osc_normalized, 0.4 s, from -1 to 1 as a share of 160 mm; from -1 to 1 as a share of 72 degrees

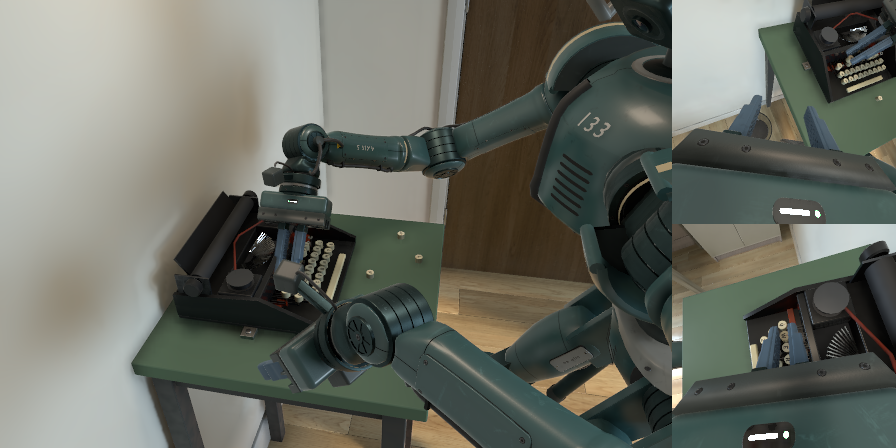R 521 59 878, 1 68 -73, 100 -1 0, 13. L 444 282 944, 60 -36 -71, -52 -85 -1, 60. Base. Camera 282 700 1444, 19 -79 -58, -98 -22 -3

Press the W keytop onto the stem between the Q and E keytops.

[-0.004, 0.007, -0.016, 0.004, 0.000, 0.008, 1.00, 0.000, 0.000, 0.000, 0.000, 0.000, 0.000, -0.09, 0.000, 0.000, 0.000]
